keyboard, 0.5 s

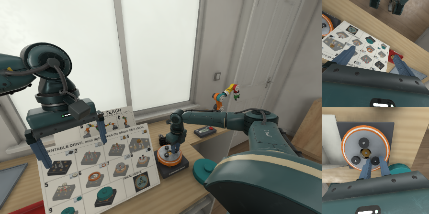R 80 478 499, 0 100 1, 76 0 65, 24. L -210 220 234, 0 100 0, -74 0 -68, 110. Base. Camera 576, 0 40 91, 100 0 0

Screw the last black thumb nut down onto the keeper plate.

R> f1 e63 x5
